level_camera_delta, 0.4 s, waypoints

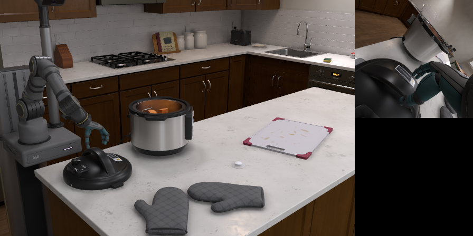R -331 618 1465, 0 100 0, 76 0 65, 59, tips 13 3 105, 18 75 106, 3 75 105. Base. Camera 753, 0 33 95, 100 0 0

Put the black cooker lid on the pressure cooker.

R500531500500500499500t500500500i500500500m500500501
